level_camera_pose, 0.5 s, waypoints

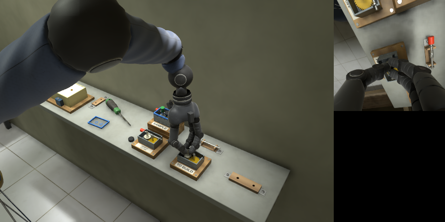R 39 686 700, 6 98 -20, 85 6 53, 0, tips 0 -10 176, 15 6 176, -15 10 178. Base. Camera 758, -2 60 80, 100 4 0
R510672425506598480585506553000t500500500i500500500m500500500 B500500500

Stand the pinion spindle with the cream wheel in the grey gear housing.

R510671425506598480585506553004t500495500i500504500m500504500
